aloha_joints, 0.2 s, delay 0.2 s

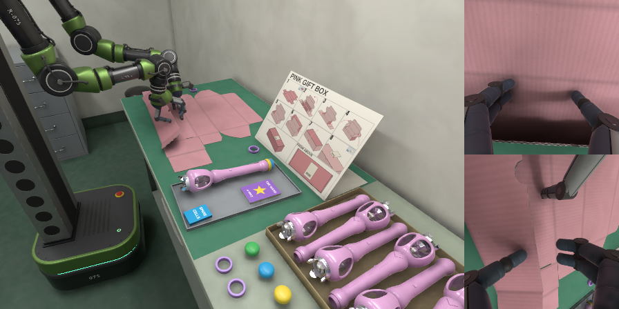R joints -20 6 85 4 -104 16, 507 -77 56, 44 3 -90, 89 6 44, 40, tips 0 -29 130, 12 28 131, -12 28 131. L joints -11 14 66 40 -72 95, 536 63 18, 1 1 -100, 7 -100 -1, 91, tips 0 55 146, 12 -50 147, -12 -55 147. Torso joints 689. Base. Camera 414 -1163 628, 25 77 -58, 95 -30 0
[-0.195, 0.245, 1.156, 0.696, -1.264, 1.661, 0.72, 0.000, 0.055, 0.146, 0.012, -0.050, 0.147, -0.012, -0.055, 0.147, -0.345, 0.100, 1.479, 0.067, -1.808, 0.282, 0.32, 0.000, -0.029, 0.130, 0.012, 0.028, 0.131, -0.012, 0.028, 0.131, 0.689, 0.000, 0.000, 0.000]

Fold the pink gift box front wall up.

[-0.187, 0.244, 1.123, 0.716, -1.251, 1.626, 0.60, 0.000, 0.050, 0.147, 0.012, -0.057, 0.147, -0.012, -0.049, 0.148, -0.345, 0.099, 1.466, 0.064, -1.786, 0.282, 0.35, 0.000, -0.033, 0.132, 0.012, 0.027, 0.130, -0.012, 0.027, 0.130, 0.688, 0.000, 0.000, 0.000]
